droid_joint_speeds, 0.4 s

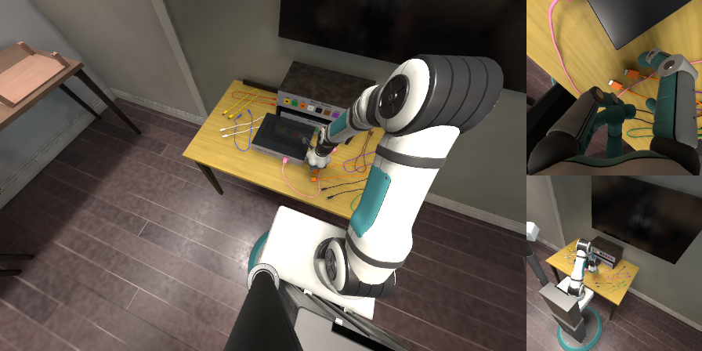R joints -18 32 123 1 25 104, 466 133 856, 0 0 -100, 6 -100 0, 51, tips 0 12 128, 62 -20 147, 39 53 147, 14 -18 84, 16 10 108. Torso joints 714. Base. Camera -2 210 1637, 39 16 -91, 37 -93 0

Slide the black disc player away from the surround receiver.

[-0.07, 0.16, -0.06, -0.06, -0.09, 0.12, 0.63, 0.000, 0.000, 0.000, 0.000, 0.000, 0.000, 0.000, 0.000, 0.000, 0.000, 0.000, 0.000, 0.000, 0.000, 0.000, 0.000, 0.000, 0.000, 0.000]
